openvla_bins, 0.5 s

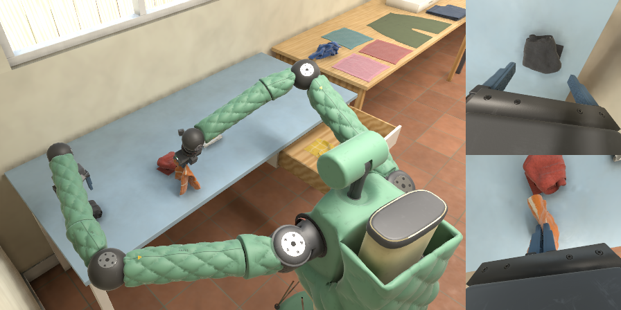R -210 40 1619, -28 48 83, 73 -46 51, 3. L -618 154 1487, 1 75 66, -73 46 -51, 105. Base. Camera 2031, -1 -75 -66

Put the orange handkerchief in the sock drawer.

165 83 136 128 128 128 12 128 128 128 128 128 128 244 128 128 128
